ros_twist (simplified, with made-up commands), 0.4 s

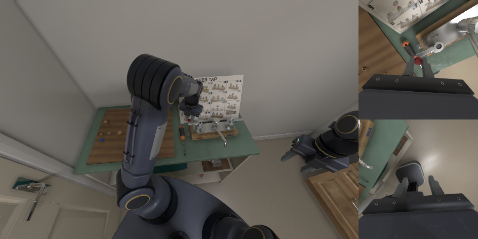R 358 -272 1130, 0 0 -100, -23 -97 0, 53. L 475 172 1013, 0 1 -100, -7 -100 -1, 19. Base. Head 25 52. Camera 41 32 1584, 56 27 -78, 43 -90 0

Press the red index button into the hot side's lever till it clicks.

right_twist: {linear: {x: 0.000, y: -0.001, z: 0.000}, angular: {x: 0.00, y: 0.00, z: 0.00}}
right_gripper: {position: 0.053}
left_twist: {linear: {x: 0.067, y: -0.123, z: -0.012}, angular: {x: -0.01, y: 0.00, z: -0.22}}
left_gripper: {position: 0.000}
cmd_vel: {linear: {x: 0.000, y: 0.000}, angular: {z: 0.000}}
head: {pan: 0.00, tilt: 0.00}
